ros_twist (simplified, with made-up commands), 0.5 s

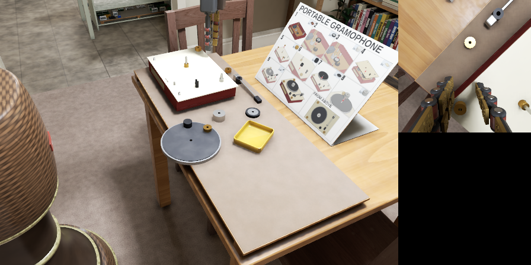R 797 231 131, 0 0 -100, -68 -73 0, 37. Base. Camera 294 -766 658, 32 69 -65, 91 -42 0

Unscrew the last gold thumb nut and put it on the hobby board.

twist: {linear: {x: -0.052, y: 0.071, z: 0.030}, angular: {x: -0.01, y: 0.00, z: -0.85}}
gripper: {position: 0.037}
cmd_vel: {linear: {x: 0.000, y: 0.000}, angular: {z: 0.000}}
